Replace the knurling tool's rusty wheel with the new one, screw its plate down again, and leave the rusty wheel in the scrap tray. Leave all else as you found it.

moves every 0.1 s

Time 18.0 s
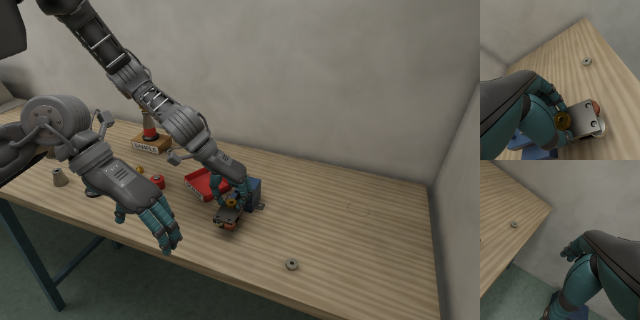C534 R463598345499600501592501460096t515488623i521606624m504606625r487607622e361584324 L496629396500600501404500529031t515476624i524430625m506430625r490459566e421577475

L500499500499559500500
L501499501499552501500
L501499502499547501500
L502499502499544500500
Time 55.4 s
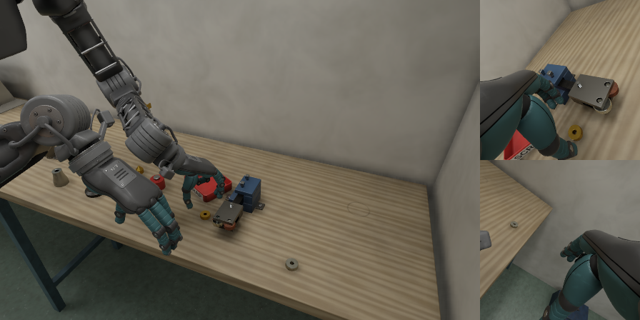C534 R463598344499600500592501460096t515488623i521606624m504606625r487607622e361584324 L480628400500600500413500451065t515493624i524414625m506413625r490460566e416580469

L522466488501541500500e530478531
L526475486500539500500e530479524
L526487485500533500500e525482515
L522499487500528500500
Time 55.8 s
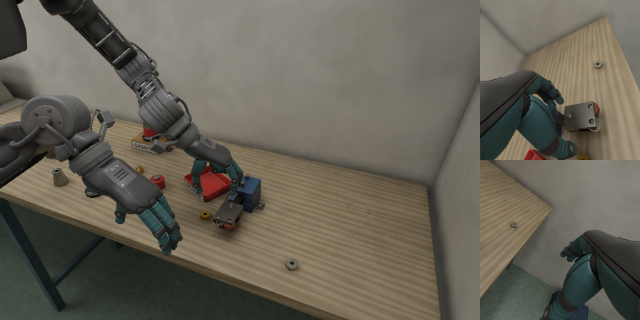C534 R463598344500600500592501460096t515488623i521606624m504606625r487607622e361584324 L490617394500600500400500503064t515493624i524414625m506414625r490460566e428572479

L517512490499526500500
L512521494499524500500
L506528497499518500500
L502530499500511500500
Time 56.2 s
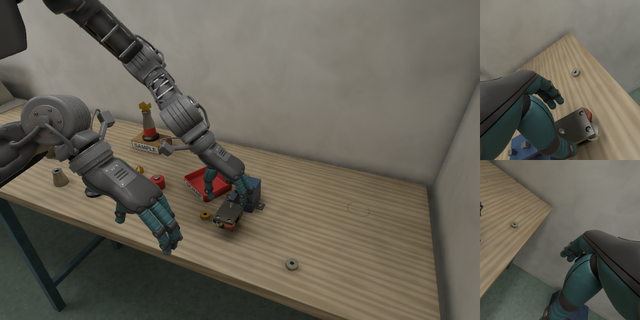C534 R463598345500600500592501460096t515488623i521606624m504606625r487607622e361584324 L495624391500600500406500535064t515493624i524414625m506414625r490460566e432568482

L500526499
L500517500t500491500i500508500m500508500
L500508500499500500500t500496500i500501500m500502500
Lt500499500i500501500m500501500
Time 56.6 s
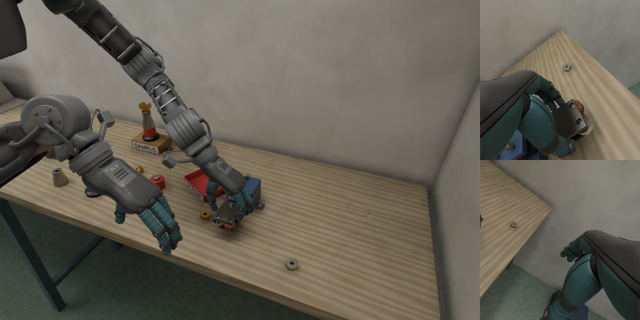C534 R463598344499600500592501460096t515488623i521606624m504606625r487607622e361584324 L495632391500600500408500539055t515488624i524418626m506418625r490460566e431569481

Lt500496500i500505500m500505500
L500500500i500505500m500505500
Li500505500m500505500
Lt500496500i500499500m500499500
Lt500492499i500504499m500504499r500500499
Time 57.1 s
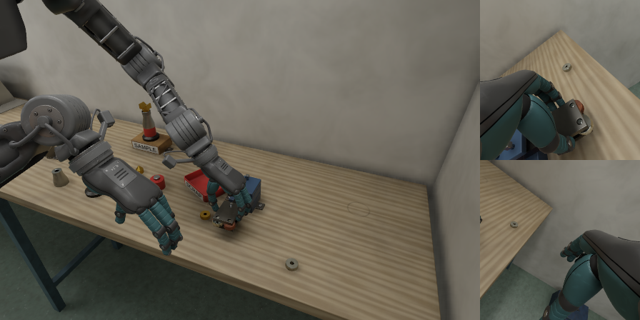C534 R463598344499600500592501460096t515488623i521606624m504606625r487607622e361584324 L495632391500600500408500539050t515485624i524420626m506420625r490460566e431569481

Lt501484498i499509499m500509498r500500497
Lt502478496i499513498m500513497
Lm500512497r500500497
Lt502477495i499513498m500513497r500500497
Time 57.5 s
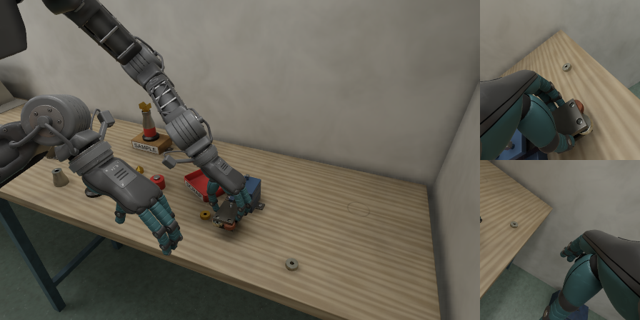C534 R463598344500600500592501460096t515488623i521606624m504606625r487607622e361584324 L495632391500600500408500539047t515483624i524422625m506422625r490460562e431569481

hold
Lr500500497
hold
Lr500499497
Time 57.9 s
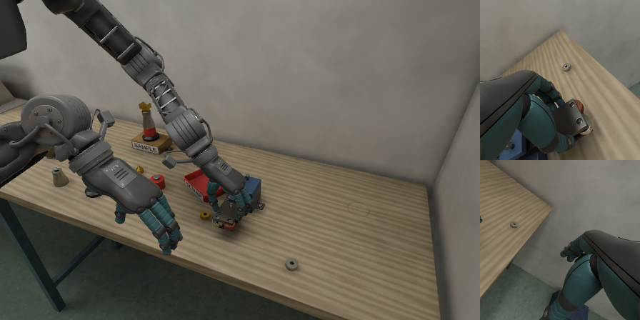C534 R463598344499600500592501460096t515488623i521606624m504606625r487607622e361584324 L495632391500600500408500539046t515483624i524422625m506422625r490460559e431569481

hold
L499500500
Lr500499499
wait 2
L499499499r500499499
L499497499
